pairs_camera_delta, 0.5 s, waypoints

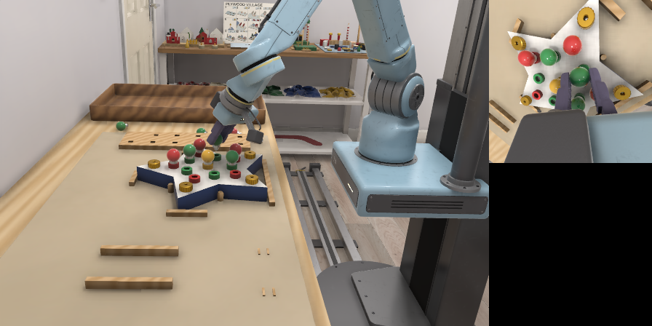R -66 -53 957, -49 72 49, 59 -15 80, 25. Base. Camera 1181, 3 -92 -38

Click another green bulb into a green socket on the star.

position x=+0 y=+2 z=+2 rotation rx=-0.9 ry=+0.0 rz=-0.1 grip=-25 | base forward=+0 left=+0 turn_left=+0.0
